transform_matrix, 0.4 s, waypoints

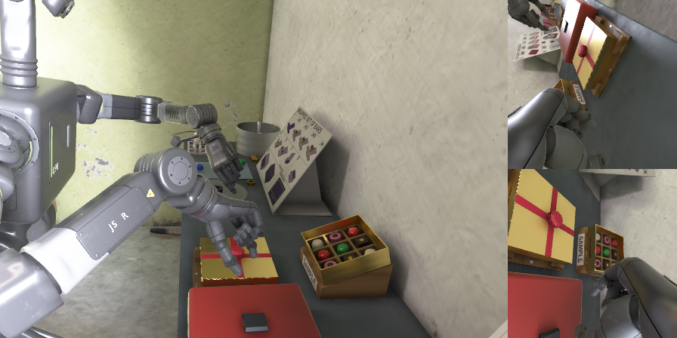R 470 -296 158, 43 -31 -85, 59 81 0, 27, tips 15 18 124, 15 76 125, 6 44 74, -10 40 65, -22 39 59. L 497 129 113, 53 0 -85, 2 100 1, 19, tips 15 -23 124, 15 -71 126, 6 -43 74, -10 -40 66, -21 -39 60. Base. Camera 362 -856 542, 18 92 -35, 98 -16 8
right matrix: -0.684 0.592 0.427 0.470 0.504 0.806 -0.310 -0.296 -0.528 0.003 -0.849 0.158; gripper: 0.027; thumb: 0.015 0.018 0.124; index: 0.015 0.076 0.125; middle: 0.006 0.044 0.074; ring: -0.010 0.040 0.065; little: -0.022 0.039 0.059
left matrix: -0.847 0.018 0.531 0.497 0.020 1.000 -0.003 0.129 -0.531 0.008 -0.847 0.113; gripper: 0.019; thumb: 0.015 -0.023 0.124; index: 0.015 -0.071 0.126; middle: 0.006 -0.043 0.074; ring: -0.010 -0.040 0.066; little: -0.021 -0.039 0.060
base: 0.000 0.000 0.000

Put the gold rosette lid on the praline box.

right matrix: -0.690 0.593 0.416 0.469 0.507 0.805 -0.306 -0.302 -0.517 0.000 -0.856 0.160; thumb: 0.015 0.019 0.124; index: 0.015 0.075 0.125; middle: 0.006 0.044 0.075; ring: -0.010 0.041 0.065; little: -0.021 0.039 0.059
left matrix: -0.848 0.018 0.530 0.497 0.016 1.000 -0.009 0.129 -0.530 0.001 -0.848 0.113; gripper: 0.018; thumb: 0.015 -0.024 0.124; index: 0.015 -0.070 0.126; middle: 0.006 -0.044 0.073; ring: -0.010 -0.039 0.065; little: -0.021 -0.039 0.059
base: 0.000 -0.001 0.000
